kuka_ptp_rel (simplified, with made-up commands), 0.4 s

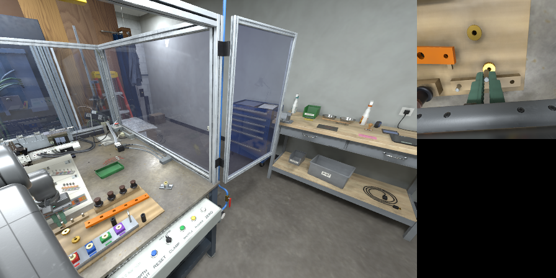R joints -7 52 63 0 64 7, 680 14 92, 1 0 -100, 0 100 0, 8. Torso joints 432. Base. Camera -105 -68 707, 61 -67 -42, -74 -67 0

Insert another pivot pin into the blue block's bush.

PTP_REL {A1 1.72, A2 -9.86, A3 17.47, A4 0.01, A5 -7.58, A6 -1.72}
GRIP(0.0)
